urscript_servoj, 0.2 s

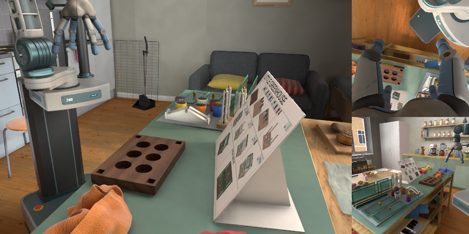R joints 46 -64 -19 109 -23 90 -49, 384 -22 1124, 0 0 -100, 0 100 0, 160, tips 0 -93 158, 93 0 158, 0 93 158, -93 0 158. Torso joints 578. Base. Camera 1331 -422 1234, -71 62 -35, 65 76 1
servoj([0.8095, -1.1221, -0.3298, 1.9009, -0.4042, 1.5703, -0.8537])
rq_move(0)
set_thumb([0.000, -0.093, 0.158])
set_index([0.093, 0.000, 0.158])
set_middle([0.000, 0.093, 0.158])
set_ring([-0.093, 0.000, 0.158])
set_torso([0.578])
set_base([0.000, 0.000, 0.0000])

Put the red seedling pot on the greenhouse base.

servoj([0.8088, -1.1229, -0.3294, 1.9002, -0.4037, 1.5708, -0.8526])
set_base([0.000, 0.000, 0.0304])
